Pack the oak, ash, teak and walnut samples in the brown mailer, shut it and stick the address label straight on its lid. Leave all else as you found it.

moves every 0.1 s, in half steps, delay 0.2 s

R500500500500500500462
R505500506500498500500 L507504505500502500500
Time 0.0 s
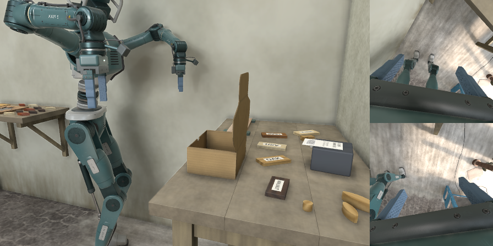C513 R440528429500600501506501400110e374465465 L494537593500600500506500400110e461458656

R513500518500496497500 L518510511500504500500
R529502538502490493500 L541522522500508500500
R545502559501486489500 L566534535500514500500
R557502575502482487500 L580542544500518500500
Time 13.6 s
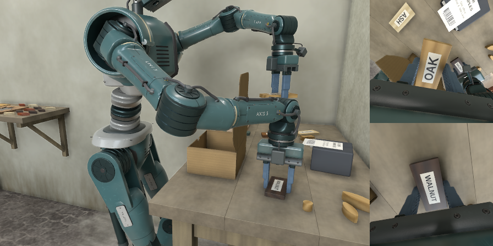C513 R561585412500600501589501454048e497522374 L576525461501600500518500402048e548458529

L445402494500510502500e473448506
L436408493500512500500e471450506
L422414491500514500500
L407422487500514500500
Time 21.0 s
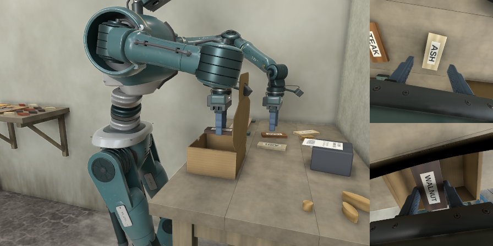C513 R528557459500600500465500406048e517501384 L587565500500600500457500410072e552478557

R500568498e494530503 L495560495
R500590498 L495572495
R500588498500500498500 L495568495
R500570500 L497554496
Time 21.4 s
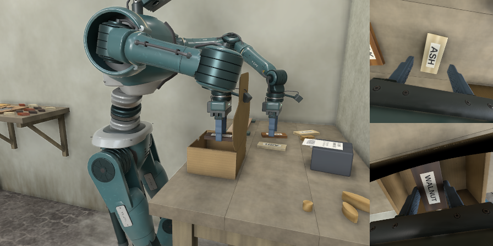C513 R528568459499600500465500406048e516507385 L587574499500600500457500410072e553484554

R500542500 L500536498
R500522500 L500522500
R500508500 L500510500
hold
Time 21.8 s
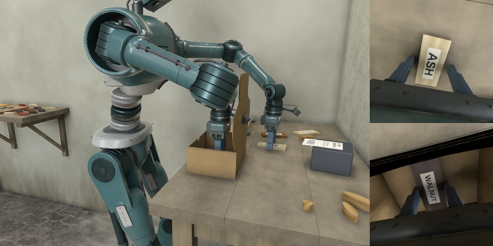C513 R528580459500600500465500406048e514512386 L586585498500600500457500410072e553490552

L500504500500498500500
R500502500500500500513 L500504500500498500460
L500504500500500500460
L500504500500500500460
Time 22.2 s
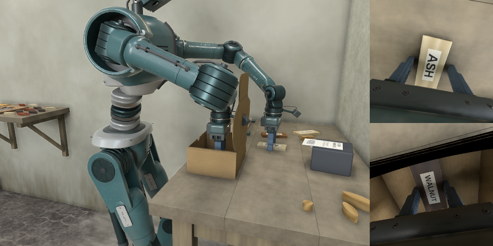C513 R528581459500600500465500406048e514512386 L586585498500600500457500410072e553490552

L498504500500500500460
L498504500500500500460
L498504500500500500490
L500504502500500500490
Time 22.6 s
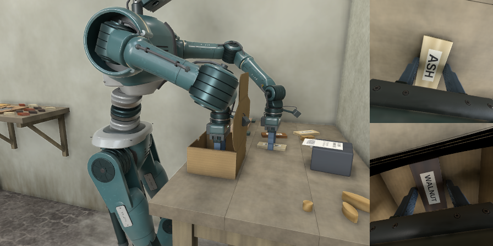C513 R528581459500600500465500406061e514512386 L586585498500600500457500410049e553490552

L500504502500500500490
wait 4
R500484500 L498488502e500484502
R500462500 L497468506
R500436500 L491442521500498500500
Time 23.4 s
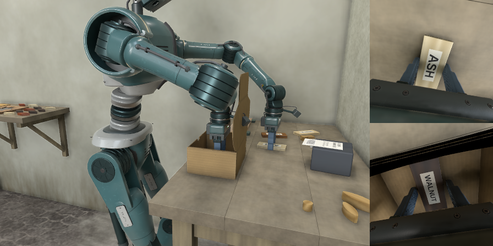C513 R528581459500600500465500406061e514512386 L586585498500600500457500410048e553490552

R498416498500500500477e509454493 L479428541500496502500
R495400493498494498500e508442487 L463426556500496502500
R491394481497488496500e501436482 L446428560500496500500
R488398469497482492500 L432430552500496500500
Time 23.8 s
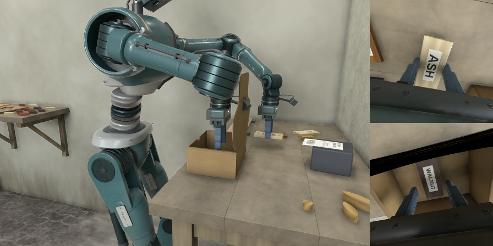C513 R528566458500600500466500406053e516506385 L583572504500600500459500409048e552481559

R484400460499478490500 L423428541500496502500e460462572
R483404454498472488500 L415430526502496502500e461478566
R484402446496468486500 L409430513e465478551
R486406443498464484500 L404436495500496502500e474472528
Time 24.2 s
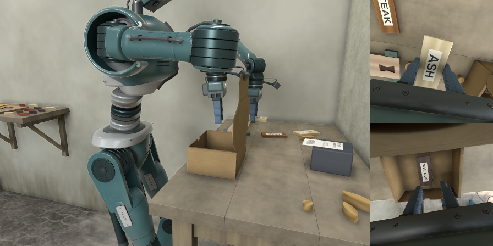C513 R525544451507600499479501402038e514493378 L568557514500600500461500408048e544471576

R487412439500460484500 L402442477e485466508
R492422430501454482500 L410458460e503470479
R497430422503448477500 L421472442500498500500e519470451
R501452419505444475500 L431488425e533476421
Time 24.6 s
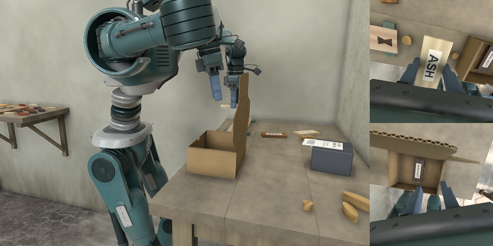C513 R522522437521598504512501401038e495481362 L546543511500600500463500407048e538464581

R505474419507442475500 L437500410e540482397
R509498422509442479500 L448514402500500502500e543496385
R510516426511442478500 L462524400e536504380
R508532430513442480500 L474532399498498500500e526514379
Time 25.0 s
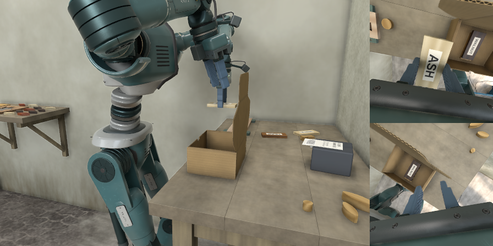C513 R523516420533592521551501414038e461484351 L533543493500600501464501407048e546460561

R507544432516444482500 L479540394498498500500e517524376
R503552435518444483500 L488542397
R497558434518442483500 L495542404
R489556433520442485500 L497536424
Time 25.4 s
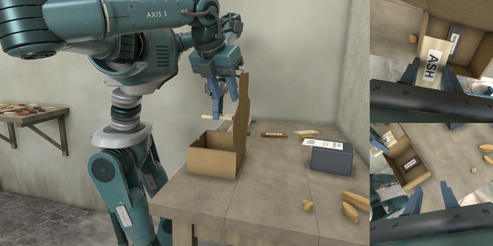C513 R525523408532585542578502438038e442485352 L528550474500600501465501406048e550463541

R479550436521442489500 L499526448
R477538449519450491500 L502514471
R479526463515462494500
R485512480508478497500
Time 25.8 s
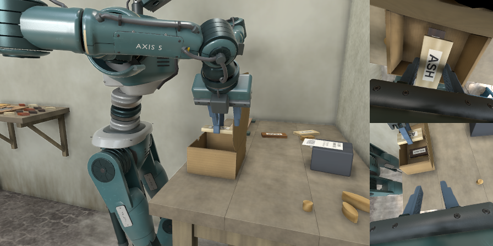C513 R521535393515572568598501478038e439486352 L528557459500600500465500406048e550470523

R493504493
hold
hold
L500518500
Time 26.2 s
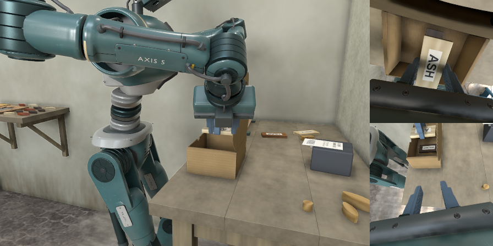C513 R519536390509569572599500488038e440486352 L528557459500600500465500406048e550470523

L500538498
L500564498
L500578498
L500574500
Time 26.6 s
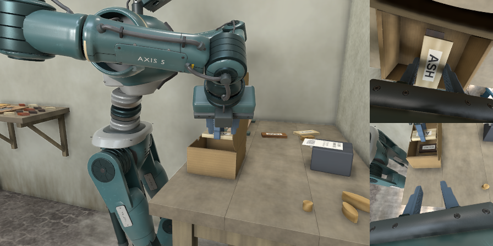C513 R519536390509569571599500488038e440486352 L528562459500600500465500406048e550473522

L500558500
L500538500
L500520500500500500513
hold
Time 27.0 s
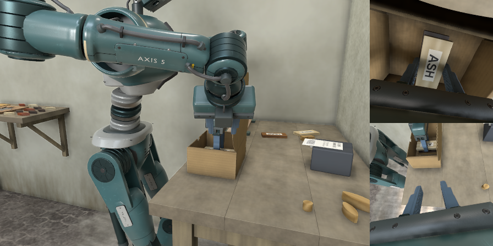C513 R519536390509570571599500488038e440486352 L528577458500600500465500406048e551482519

L500502500
hold
hold
hold
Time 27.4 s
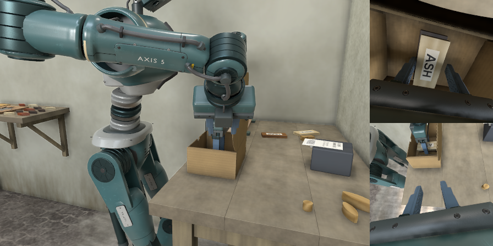C513 R519536390509570571599500488038e440486352 L528578458500600500465500406061e550484518

L500484502e501484504
L500462502e501470510
L503436504e500452516
L504422512500498500511e502450530
L511424535e503446550
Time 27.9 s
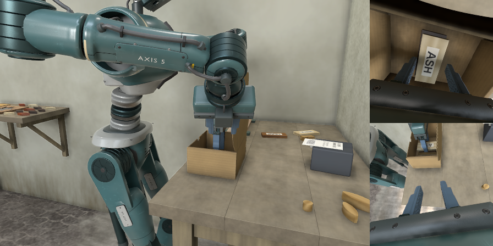C513 R519536390509569571599500488038e440486352 L528573459500600500465500406061e551481519

L516436558e506452574
L523452578e504462588
L529464591e500470601
L534474600500498500500e491472610
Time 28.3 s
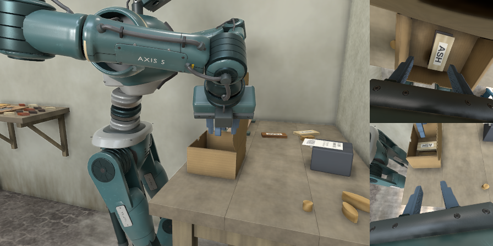C513 R519536390509569571599500488038e440486352 L532557470500600500466500406072e551468534

L540474601500496498500e484478615
L544476599e477488612
L547480594502496498500e470492607
L555488591502494498500e465498600
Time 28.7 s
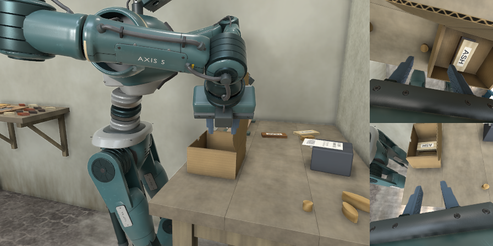C513 R519536390509569571599500488038e440486352 L540551491501600499468499405072e548463559

L563492590499492496500e461506594
L572500583499490496500e464514578
L579508574499488496500e470516561
L590514564501486494500e480528545
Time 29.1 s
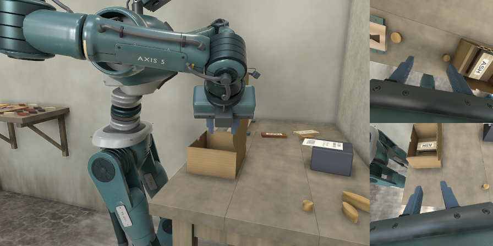C513 R519536390509569571599500488038e440486352 L552549510503600498473499404072e540464579

L597518559501486492500e487538536
L598522553499486494500
L595522545499486494500
L599522541499486494500
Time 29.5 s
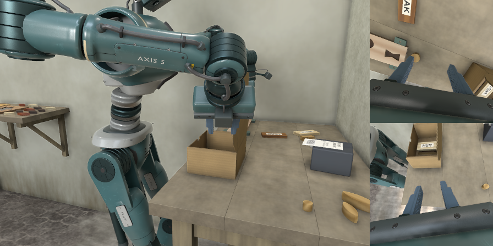C513 R519536390509569571599500488038e440486352 L569552522507600499481500402072e537470586

L602524538499488494500
L602524538501488492500
L600522537501488492500
L600520535499488494500
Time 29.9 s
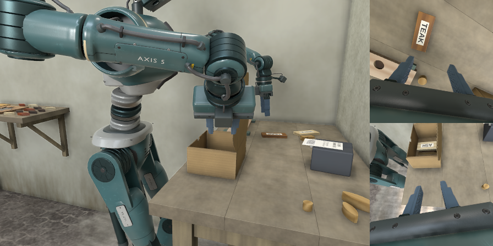C513 R519536390509570571599500488038e440486352 L591557531510599499491500400072e539475585

L600520537499488494500e526520458
L598520537501488494500e528526452
L594516533501488494500e525536450
L572512526499490496500e520530455
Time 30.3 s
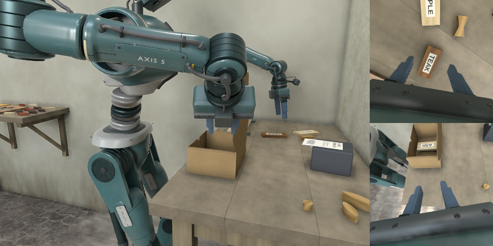C513 R519536390509570571599500488038e440486352 L612562539514599500500500400072e544480578

L549508519499494496500
R500500500 L527504508
hold
hold
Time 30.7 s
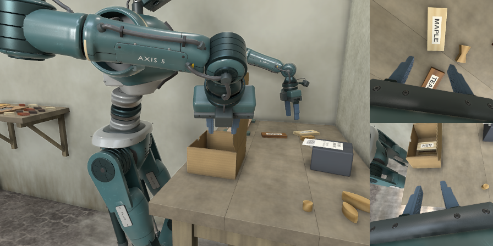C513 R519536390509570571599500488038e440486352 L625564545517599501506500400072e549486569

hold
B499501499
B493504495
B482509487
B469516477
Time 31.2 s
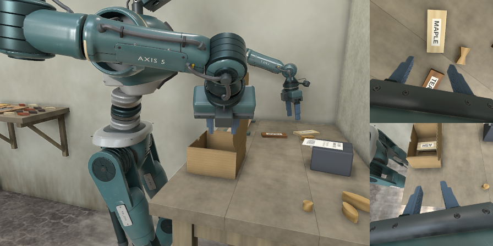C513 R519536390509569571599500487038e439486353 L626565544517599501506500400072e549487568

B458522468
B450526462
B446528460
B446528460
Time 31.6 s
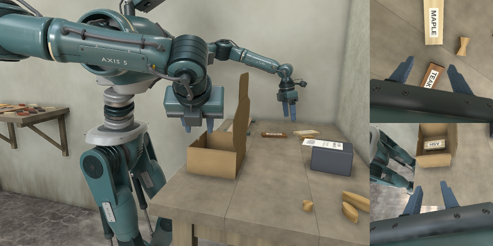C513 R499536396514569571598500480038e413486366 L617564541517599500498500400072e541487571

B449527461
B456523466
B466518474
B478512483
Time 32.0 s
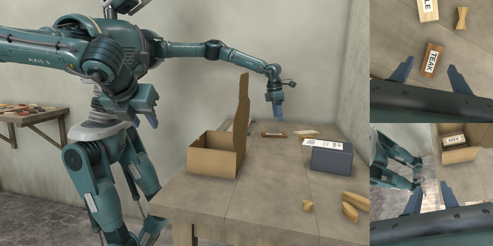C513 R469536407523569568595500469038e381486387 L603564538517599498487500401072e531487576

hold
hold
hold
hold
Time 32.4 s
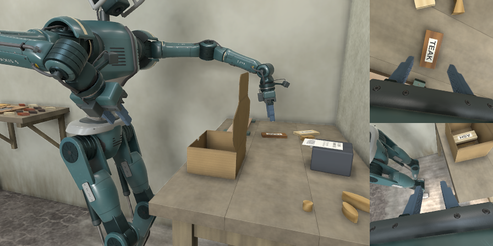C513 R458536413526570567593500465038e372486394 L598564538517598497482500402072e529487578

hold
hold
hold
L503518501
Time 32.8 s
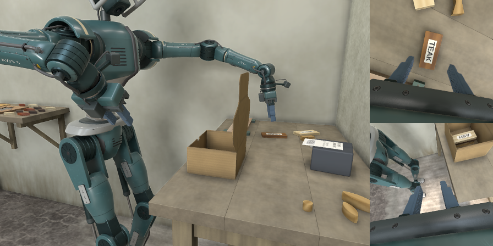C513 R459536412525570567594500465038e373486393 L598564537517599497483500402072e529487578

L506536500
L511560500
L511574500
L509570501
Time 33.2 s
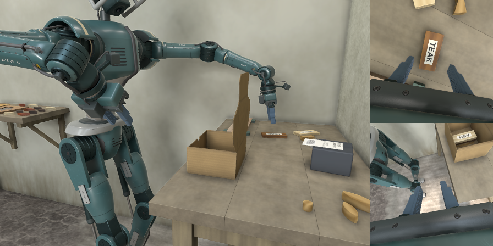C513 R459536412525570567594500465038e373486393 L599569537517599497482500402072e529492574

L508554499
L506534500
L504522499
L502510499
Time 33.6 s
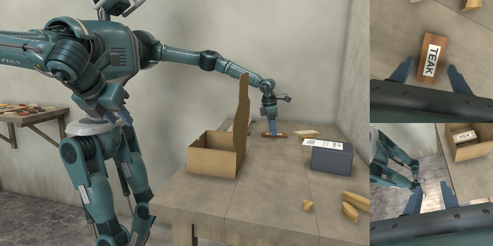C513 R459536412525570567594500465038e373486393 L601583537517599497483500402072e528501567

hold
L501504502500500500460
L500504500500500500460
L500504500500500500460
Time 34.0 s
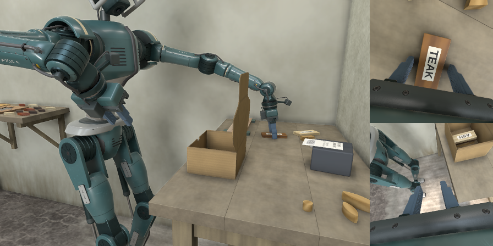C513 R459536412525569567594500465038e373486393 L601584537517598497483500402072e528502566

L500504500500500500460
L500504500500500500460
L500504500500500500490
L500504500500500500490
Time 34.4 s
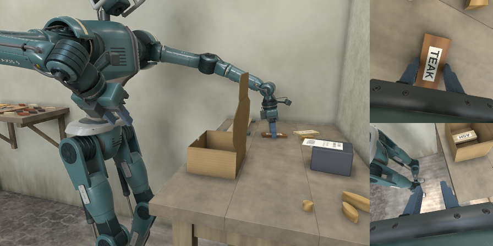C513 R459536412525569567594500465038e373486393 L601584537517598497483500402049e528502566

L500504500500500500490
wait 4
L498486501
L493468498
L476446494
L453438488500502500500
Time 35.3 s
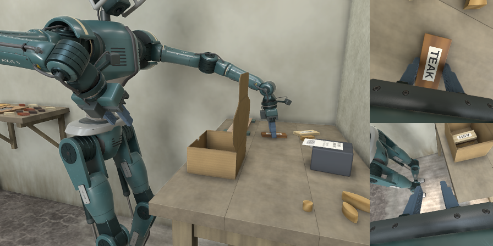C513 R459536412525569567594500465038e373486393 L601581537517598497483500401048e529499569

L429444483500504500500
L413456476
L405464466501504502500e490442540
L399464456499506503500
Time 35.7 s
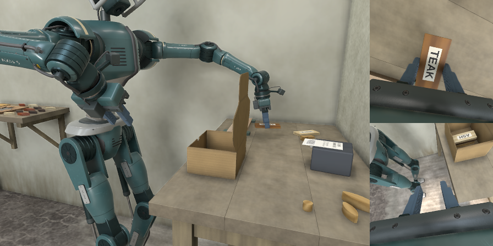C513 R459536412525569567594500465038e373486393 L590571534518598497481500402048e529489580

L399466449
L400470442501504502500
L408474441500506500500
L418476438500506500500
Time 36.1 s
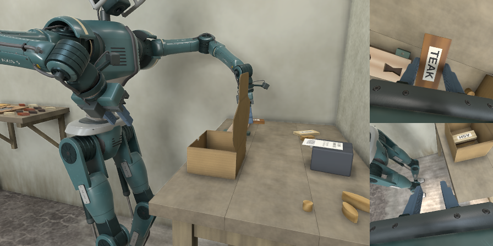C513 R459536412525569567594500465038e373486393 L569564525517598496478500402048e527478587

L421478430
L419480420501504502500e505480442
L424484416500506500500e504480428
L431486411500506500500e502486422
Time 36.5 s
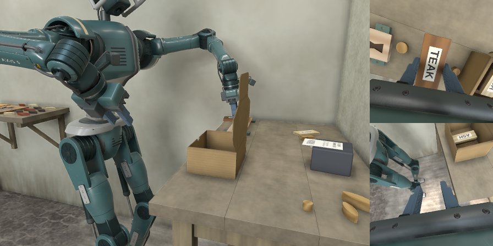C513 R459536412525570567594500465038e373486393 L549558508517598496474500403048e528472578

L439490404498506501500e499496415
L445492399499506503500e494502408
L455496395501508502500
L464498392500506500500
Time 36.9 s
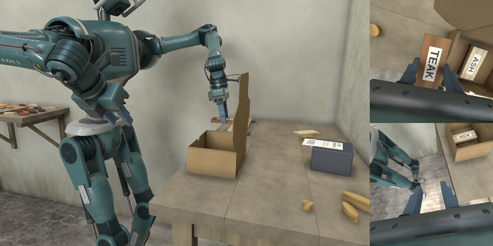C513 R459536412525570567594500465038e373486393 L537556491517598495471500404048e528470564

L476502395497506499500
L486504403497506499500
L493502421
L496502446500502500500
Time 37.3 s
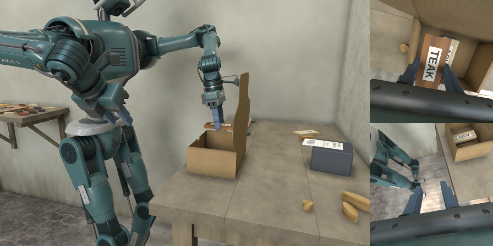C513 R459536412525570567594500465038e373486393 L530556469516599494466500406048e525474544

L500502472500502500500
hold
hold
hold
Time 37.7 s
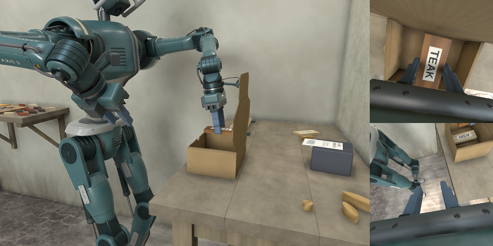C513 R459536412525570567594500465038e373486393 L530557459516599494465500406048e520478533

hold
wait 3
L496526500
L491552499
L492576501
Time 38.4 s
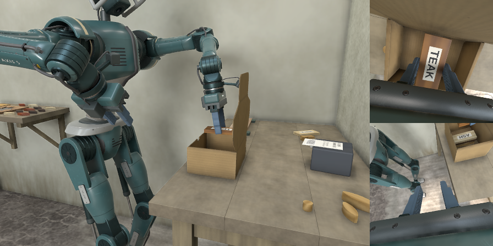C513 R459536412525569567594500465038e373486393 L530557459516598494465500406048e521477533

L497578499
L500560500
L500532500500500500513
L500512500
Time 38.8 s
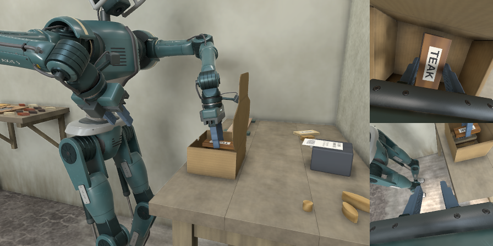C513 R459536412525570567594500465038e373486393 L528571459516599494465500406048e520486531

hold
hold
hold
hold
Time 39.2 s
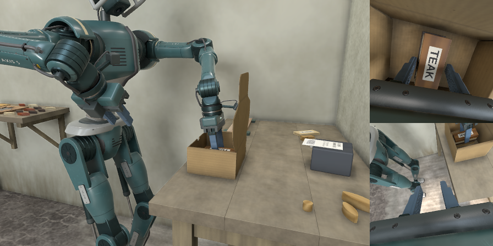C513 R459536412525569567594500465038e373486393 L528575459516599494465500406061e519488530

R517500500 L500482500
R540498497 L498462501500498500500
R572498491 L498436507501496502500e505450513
R595500484 L496420517501492504477e509444522
R609502483 L492416535501482508500e515446537
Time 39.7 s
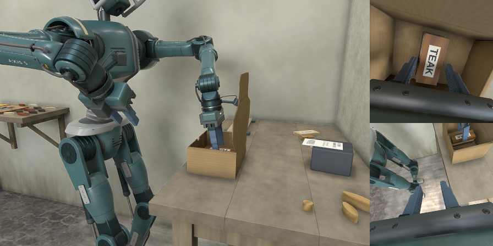C513 R465536412525569567594500465038e377487392 L528570459516599494465500406061e520486531

R615502485500502500500 L487422554503472512500e517446554
R616502489 L488422573505460517500
R614502490 L490422583504452522500
R614502494 L498428589501448525500
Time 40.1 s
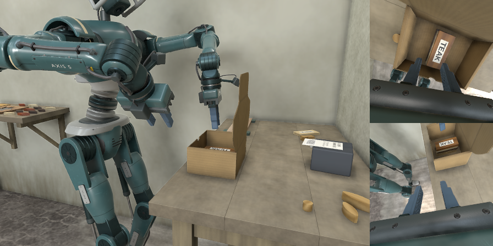C513 R488537408525569568594501465038e398492387 L526552468511599497480500402038e522474538

R617500497e619506520 L507432590499444526500
R614500501e615498530 L519440583496442527500
R608498501 L532446576493440526500
R584500501 L550456567489436528500
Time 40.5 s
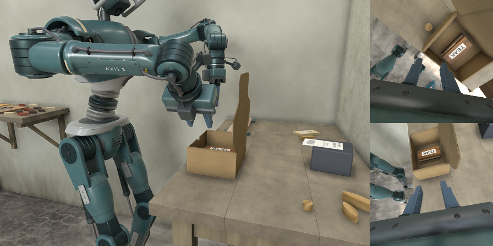C513 R512537407525569568594501465038e422495389 L526537486494600498519499402038e526466557

R555498502 L563466553485434527500e498510582
R525500499 L581476533482430526500e497516563
R508500499 L597484512479428523500e499522541
L601496489478434520500e505530513
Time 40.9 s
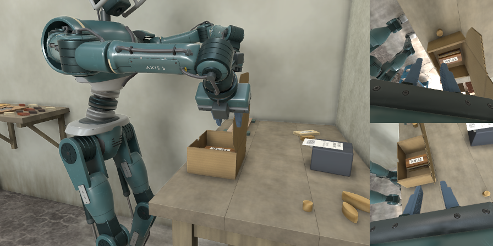C513 R528537408525569568594500465038e444495398 L540527499478595478567499426038e526467581

L594502472478442515500e508528493
L570506470485460510500
L541506478491476504500
L518502486
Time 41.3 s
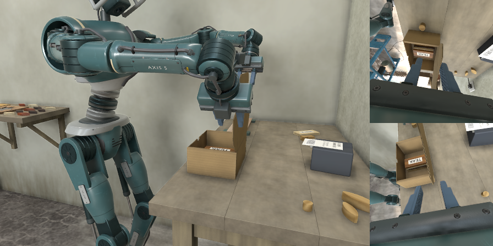C513 R528537408526569567593500464038e444495397 L559527496480588456592501460038e527473581

hold
hold
L500500500500500500500
L500500500
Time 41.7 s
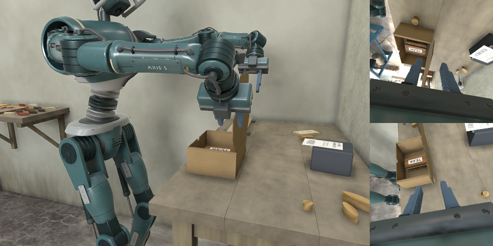C513 R528537408526569567593500464038e444495397 L561528494482587454593500464038e528474580

hold
hold
L497502499
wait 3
R502506506 L498508494
R505514513 L495518487
